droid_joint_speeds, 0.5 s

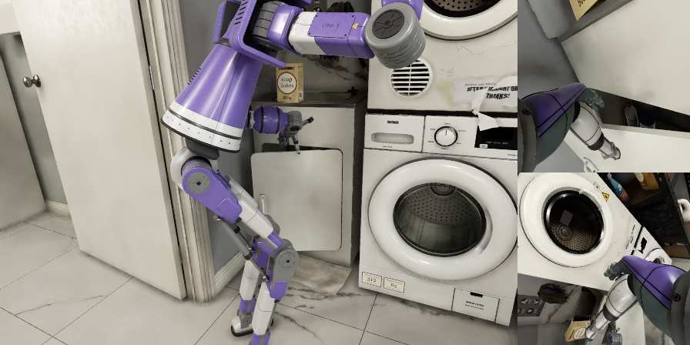R joints 91 62 -9 126 -75 78 -63, 396 -135 1303, 1 98 -18, 89 -9 -45, 96, tips 15 -12 123, 21 106 124, 4 106 125, -13 107 122. L joints 10 23 -4 102 -30 -86 120, 336 434 670, 27 24 -93, 21 -96 -19, 84, tips 15 2 125, 21 -96 125, 4 -97 126, -13 -96 122. Torso joints 414. Camera -234 -1088 1140, 24 91 -34, 96 -27 -7

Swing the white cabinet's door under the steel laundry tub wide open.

[0.00, 0.00, 0.00, 0.00, 0.00, 0.00, 0.00, 0.00, 0.000, 0.000, 0.000, 0.000, 0.000, 0.000, 0.000, 0.000, 0.000, 0.000, 0.000, 0.000, 0.10, -0.10, -0.09, -0.37, -0.12, 0.23, 0.14, 0.13, 0.000, 0.000, 0.000, 0.000, 0.000, 0.000, 0.000, 0.000, 0.000, 0.000, 0.000, 0.000, 0.000]
